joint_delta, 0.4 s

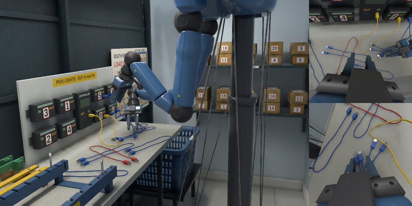R joints -2 10 85 40 -104 -98, 459 -65 57, -19 61 -77, 96 29 0, 34. L joints -11 0 139 3 -109 -3, 453 135 244, 48 -14 -87, -27 -96 0, 34. Torso joints 741. Base. Camera -189 1410 495, 33 -93 -19, -94 -33 -3

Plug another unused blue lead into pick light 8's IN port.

R514491496508540430506 L499500500500500500500 B500500500
